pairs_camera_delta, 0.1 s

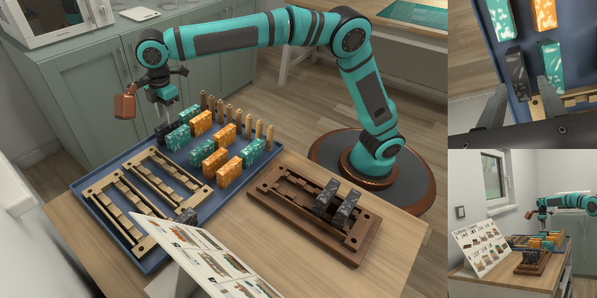R -187 -106 869, 2 72 70, 74 46 -49, 42. Camera 1436, -1 -71 -70

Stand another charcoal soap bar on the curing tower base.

position x=-4 y=-1 z=+4 rotation rx=+0.2 ry=-0.1 rz=+0.1
